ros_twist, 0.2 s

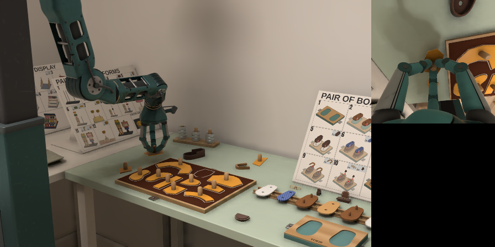R 459 25 813, 0 0 -100, -65 -76 0, 9, tips 0 -12 152, 11 6 151, -11 7 151. Base. Camera -736 -1102 1349, 74 61 -27, 63 -77 -1

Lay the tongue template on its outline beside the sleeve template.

twist: {linear: {x: -0.007, y: -0.064, z: 0.050}, angular: {x: 0.02, y: -0.01, z: 1.23}}
gripper: {position: 0.000}
thumb: {thumb_x: 0.000, thumb_y: 0.000, thumb_z: 0.000}
index: {index_x: 0.000, index_y: 0.000, index_z: 0.000}
middle: {middle_x: 0.000, middle_y: 0.000, middle_z: 0.000}
cmd_vel: {linear: {x: 0.000, y: 0.000}, angular: {z: 0.00}}
